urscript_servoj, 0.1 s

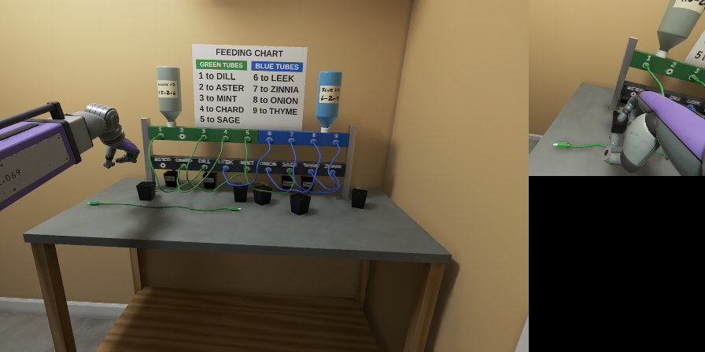R joints -18 103 38 13 -58 17, 642 265 160, 1 41 -91, 99 11 7, 9, tips 17 28 105, 18 67 105, 7 36 87, -9 31 78, -18 32 70. Torso joints 570. Base. Camera 27 -548 402, 88 39 -28, 42 -91 3
servoj([-0.3118, 1.8026, 0.038, 0.2270, -1.0187, 0.2925])
rq_move(231)
set_thumb([0.017, 0.028, 0.105])
set_index([0.018, 0.067, 0.105])
set_middle([0.007, 0.036, 0.087])
set_ring([-0.009, 0.031, 0.078])
set_little([-0.018, 0.032, 0.070])
set_torso([0.570])
set_base([0.000, 0.000, 0.0000])

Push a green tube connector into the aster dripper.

servoj([-0.3345, 1.7328, 0.055, 0.3531, -1.0067, 0.1423])
rq_move(232)
set_middle([0.006, 0.036, 0.086])
set_ring([-0.009, 0.031, 0.077])
